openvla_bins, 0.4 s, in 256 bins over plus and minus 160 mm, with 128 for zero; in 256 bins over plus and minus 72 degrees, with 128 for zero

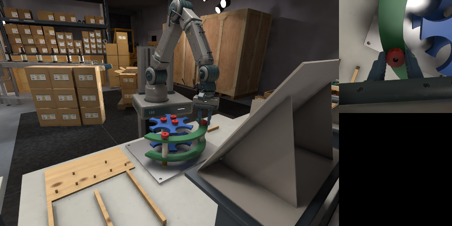R 163 41 801, -2 93 36, -93 -15 33, 31. Base. Camera 470, 2 -93 -36

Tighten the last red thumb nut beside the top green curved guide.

128 128 129 127 170 144 49 128 128 128
